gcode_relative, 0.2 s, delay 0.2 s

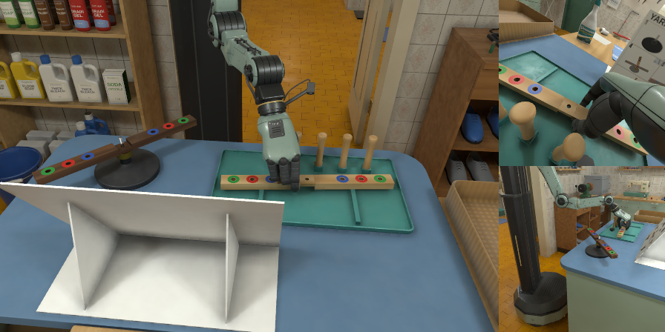R 710 47 881, 5 20 -98, 97 -26 0, 15, tips 19 32 148, 20 79 150, 8 53 85, -13 48 75. Camera 1379 -249 1480, -76 21 -61, 27 96 0

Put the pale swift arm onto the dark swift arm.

G91 G1 X-0.1 Y-0.4 Z3.7 A4.7 B-1.2 C-0.1 S0.0
M100 (middle) 0.1 0.1 -2.9
M100 (ring) 0.0 1.0 -2.0
